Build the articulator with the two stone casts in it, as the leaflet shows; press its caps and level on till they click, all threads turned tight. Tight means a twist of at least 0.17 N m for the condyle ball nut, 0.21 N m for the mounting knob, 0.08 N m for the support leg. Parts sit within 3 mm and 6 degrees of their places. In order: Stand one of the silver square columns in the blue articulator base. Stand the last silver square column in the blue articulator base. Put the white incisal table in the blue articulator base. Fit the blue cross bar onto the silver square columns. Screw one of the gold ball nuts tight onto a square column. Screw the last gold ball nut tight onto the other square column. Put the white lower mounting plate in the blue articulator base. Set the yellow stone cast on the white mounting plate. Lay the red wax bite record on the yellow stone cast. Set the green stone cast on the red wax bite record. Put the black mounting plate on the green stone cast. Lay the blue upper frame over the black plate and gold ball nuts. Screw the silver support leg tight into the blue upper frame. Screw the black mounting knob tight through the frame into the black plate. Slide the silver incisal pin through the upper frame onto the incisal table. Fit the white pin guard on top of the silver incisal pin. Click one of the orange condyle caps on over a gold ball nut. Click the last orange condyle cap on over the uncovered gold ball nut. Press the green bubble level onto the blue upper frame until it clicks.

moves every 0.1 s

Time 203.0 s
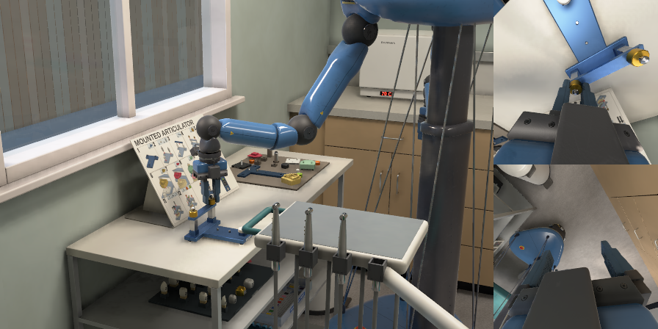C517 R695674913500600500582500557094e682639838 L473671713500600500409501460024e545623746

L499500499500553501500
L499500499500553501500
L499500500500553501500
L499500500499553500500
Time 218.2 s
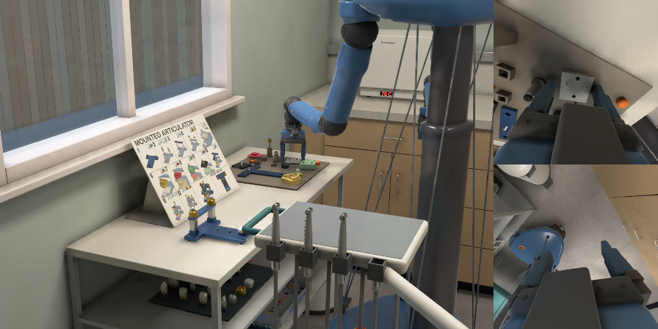C517 R695674913500600500582500557094e681639838 L548689878500600500599500483072e577631803

hold
L500499500
hold
hold
L500500500500500500493
L500500500500500500504
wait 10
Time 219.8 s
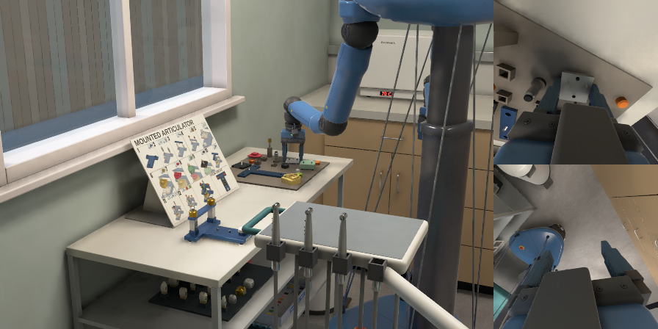C517 R695674913500600500582500557094e681639838 L548689878500600500599500483055e577630804

L501492499
L500482497500499500500
L497474489500498500500
L493470479500496500500
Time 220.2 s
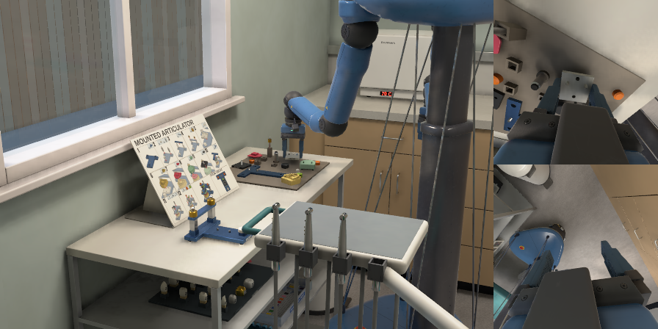C517 R695674913500600500582500557094e681639838 L547682876500600500599500485055e578631802

L488478465500493499500
L484488454499491499500
L483496449499490500500
L483501449499489500500
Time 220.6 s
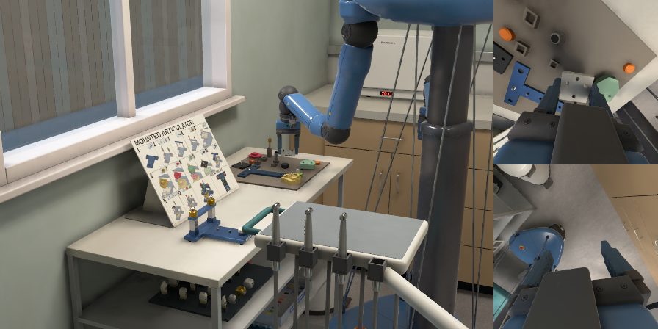C517 R695674913500600500582500557094e682639838 L541675857500600501600500498055e579635790

L483503449499489500500
L483502449499490500500
L483502449500490500500
L483502449500490501500
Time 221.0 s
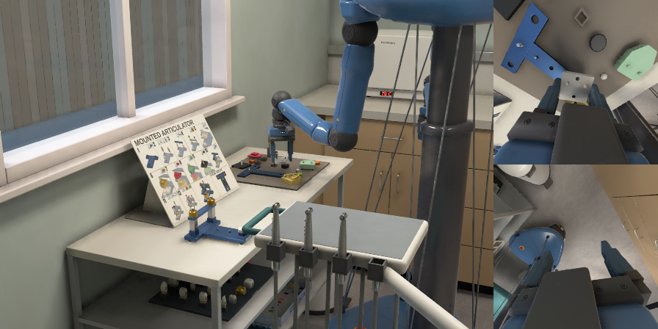C517 R695674913500600500582500557094e682639838 L534676838501600501599499512055e584638777

L482502449499490501500
L482503450499490500500
L483503450499490500500
L483502449499490500500
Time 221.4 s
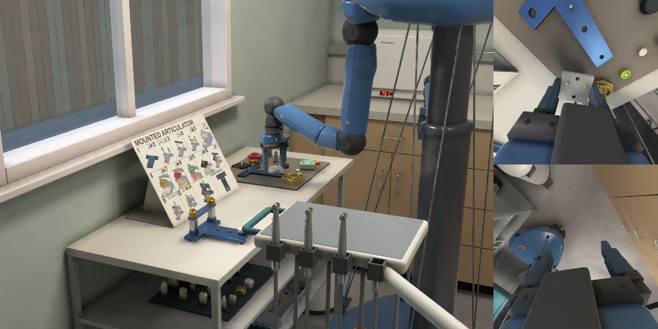C517 R695674913500600500582500557094e682639838 L525677812500600501596499529055e590639770

L482502449499489500500
L482502449499489501500
L483502449499490501500
L483502449499490500500
